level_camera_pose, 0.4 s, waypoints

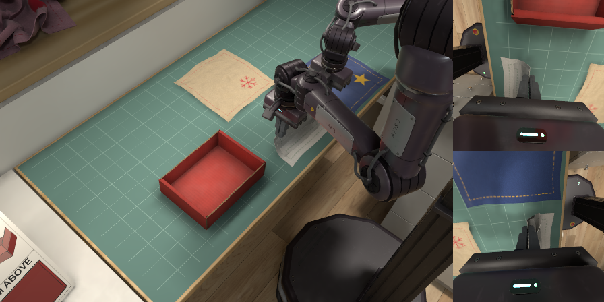R 312 911 914, 0 100 0, 73 0 -68, 2. L 175 913 777, 0 100 1, -73 0 68, 2. Base. Camera 979, 2 79 61, 100 -3 0
R578728479500600500573500432002 L544728444500600501427500568002 B500500500

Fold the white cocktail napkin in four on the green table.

R580720476500600500573500432000 L546720442500600500427500568000
